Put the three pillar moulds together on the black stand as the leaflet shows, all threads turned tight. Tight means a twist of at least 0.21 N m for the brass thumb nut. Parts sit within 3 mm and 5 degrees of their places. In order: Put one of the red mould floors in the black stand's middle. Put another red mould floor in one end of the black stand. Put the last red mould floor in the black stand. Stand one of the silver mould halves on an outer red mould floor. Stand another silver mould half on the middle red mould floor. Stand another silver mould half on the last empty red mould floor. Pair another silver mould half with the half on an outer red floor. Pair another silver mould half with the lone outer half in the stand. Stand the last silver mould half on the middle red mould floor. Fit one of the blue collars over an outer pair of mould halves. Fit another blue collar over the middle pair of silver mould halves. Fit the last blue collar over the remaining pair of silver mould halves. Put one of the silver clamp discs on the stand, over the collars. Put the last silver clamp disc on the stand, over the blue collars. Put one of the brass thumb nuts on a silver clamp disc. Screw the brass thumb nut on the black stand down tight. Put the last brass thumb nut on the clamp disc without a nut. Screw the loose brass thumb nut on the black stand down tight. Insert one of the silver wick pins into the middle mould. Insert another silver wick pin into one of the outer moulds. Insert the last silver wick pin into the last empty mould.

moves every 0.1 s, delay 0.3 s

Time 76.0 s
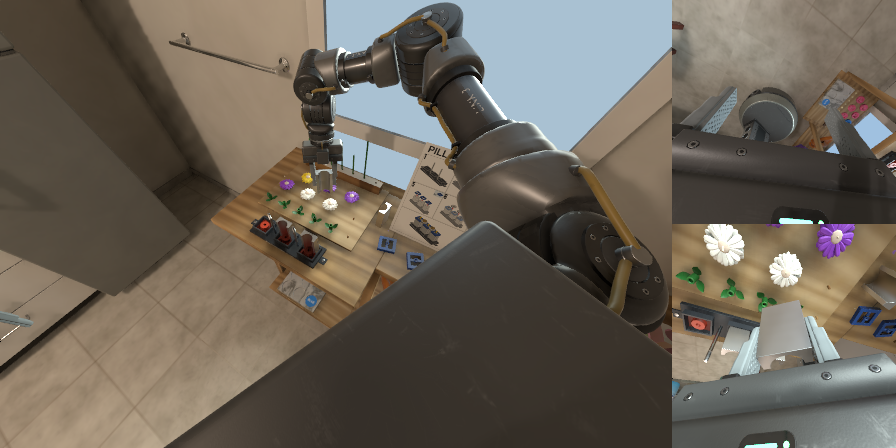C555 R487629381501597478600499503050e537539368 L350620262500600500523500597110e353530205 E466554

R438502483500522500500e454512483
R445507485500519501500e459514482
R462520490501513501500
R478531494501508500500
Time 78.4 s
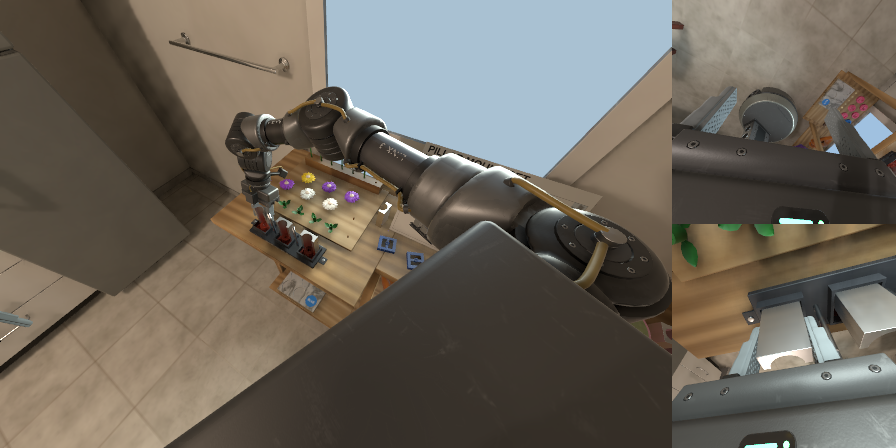C555 R439654368489597480586500448050e498563353 L350620262500600500523500597110e353530205 E466554

hold
hold
R500500500500500500510
R500500500500500500505
hold
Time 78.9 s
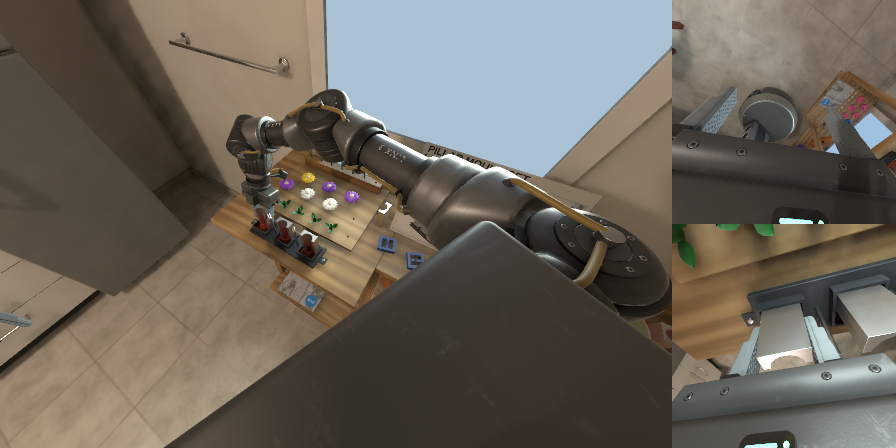C555 R439655368489597481586500448050e498564353 L349620262500600500523500597110e353530205 E466554

hold
R501500500
hold
hold
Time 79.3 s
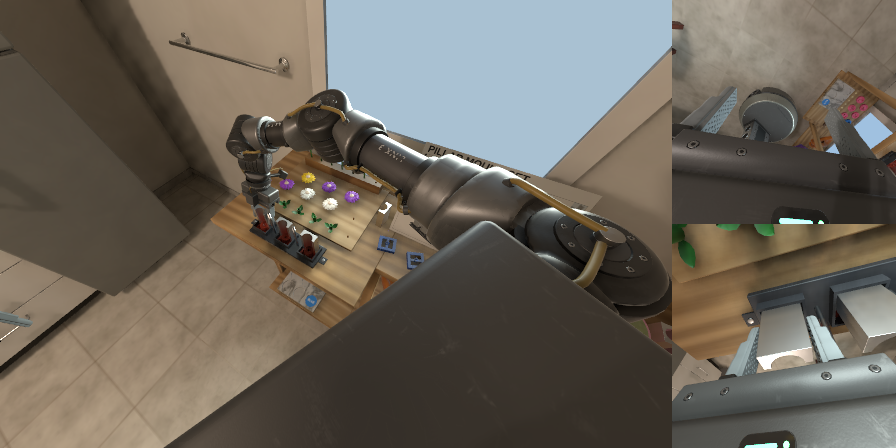C555 R439655368489597481586500448055e498564353 L350620262500600500523500597110e353530205 E466554

R500500500
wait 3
R500491500
R500480500
R500466500
R501455500
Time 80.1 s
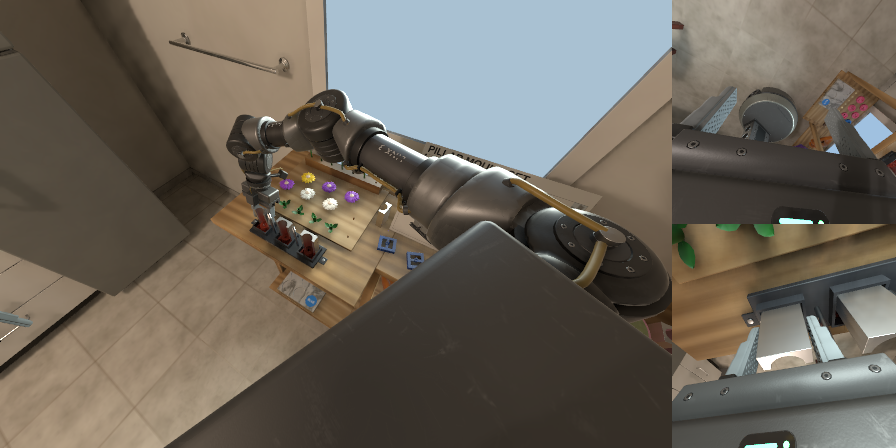C555 R439655368489597481586500448055e498564353 L350620262500600500523500597110e353530205 E466554

R502453500
R504460500500498500511
R515475501500494500500
R528489501501489499500
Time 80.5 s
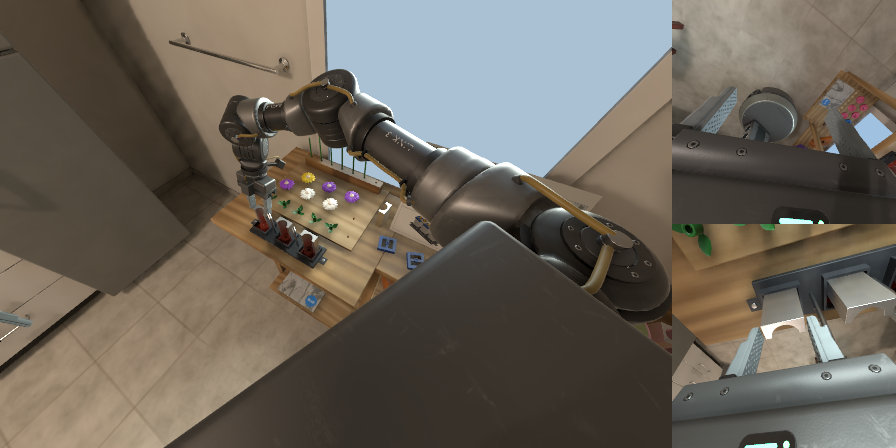C555 R439639368488597481585500448055e502552356 L350620262500600500523500597110e353530205 E466554

R545498502502482499500
R558500503503477499500
R565500504504474499500
R568499504504473499500
